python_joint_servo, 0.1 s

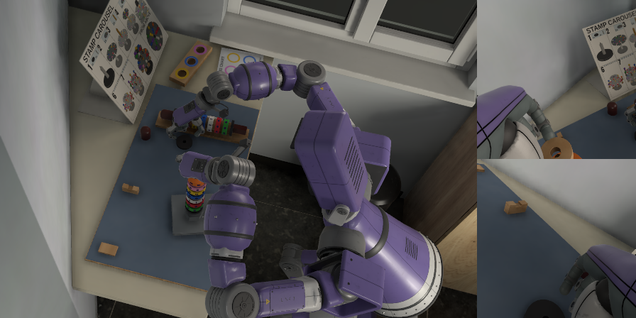R joints 123 63 -83 94 91 -56 9, 604 -249 40, -6 13 -99, 91 42 0, 37, tips 15 11 113, 15 83 115, 6 44 74, -10 40 66. L joints 150 34 -72 107 86 -85 78, 512 0 281, -1 -32 -95, -100 9 -2, 19, tips 16 -23 107, 17 -69 107, 6 -45 64, -11 -42 57. Torso joints 244. Base. Camera 390 740 1539, 2 -54 -84, -97 -21 12
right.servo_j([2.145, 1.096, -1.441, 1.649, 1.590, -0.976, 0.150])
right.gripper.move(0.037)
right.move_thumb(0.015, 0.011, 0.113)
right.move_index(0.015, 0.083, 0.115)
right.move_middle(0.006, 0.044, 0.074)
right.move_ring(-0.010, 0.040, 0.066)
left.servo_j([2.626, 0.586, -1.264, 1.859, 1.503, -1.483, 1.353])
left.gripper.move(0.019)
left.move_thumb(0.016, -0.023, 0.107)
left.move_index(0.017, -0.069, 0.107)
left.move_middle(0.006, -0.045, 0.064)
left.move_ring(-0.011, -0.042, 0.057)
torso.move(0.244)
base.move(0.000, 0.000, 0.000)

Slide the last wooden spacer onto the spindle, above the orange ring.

right.move_thumb(0.016, 0.011, 0.113)
left.servo_j([2.615, 0.591, -1.268, 1.875, 1.493, -1.476, 1.362])
left.gripper.move(0.003)
left.move_thumb(0.017, -0.026, 0.105)
left.move_index(0.018, -0.064, 0.106)
left.move_ring(-0.011, -0.042, 0.056)
